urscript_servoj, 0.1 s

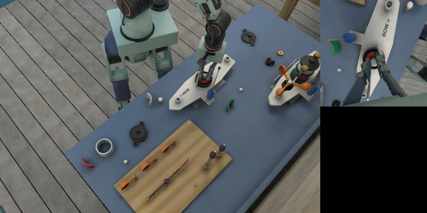R joints -24 14 14 131 -6 36 78, 307 209 100, 0 0 -100, -58 -82 0, 17. Torso joints 378. Base. Camera 852 -168 1004, -45 15 -88, 31 95 0
servoj([-0.4247, 0.2393, 0.2412, 2.2900, -0.0991, 0.6200, 1.3546])
rq_move(223)
set_torso([0.378])
set_base([0.000, 0.000, 0.0000])

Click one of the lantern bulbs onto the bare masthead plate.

servoj([-0.4264, 0.2475, 0.2394, 2.2914, -0.1024, 0.6110, 1.3567])
rq_move(255)
